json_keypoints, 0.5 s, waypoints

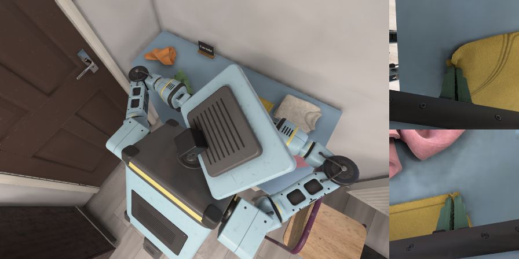R 413 -107 834, 1 0 -100, -100 2 -1, 3. L 340 158 835, 1 -1 -100, 100 -2 1, 2. Base. Camera 53 -142 1746, 26 30 -92, 57 -81 -10
{"right": {"points": [411.4, -107.9, 954.3, 424.3, -107.6, 834.4, 400.9, -107.3, 834.2]}, "left": {"points": [339.0, 159.5, 954.6, 350.8, 158.0, 834.7, 329.1, 158.3, 834.5]}, "base": [0.0, 0.0, 0.000]}

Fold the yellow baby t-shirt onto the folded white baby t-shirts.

{"right": {"points": [414.0, -107.2, 962.8, 424.4, -107.4, 842.8, 404.2, -107.1, 842.8]}, "left": {"points": [343.1, 159.2, 978.3, 355.0, 158.4, 858.4, 335.0, 158.6, 858.1]}}
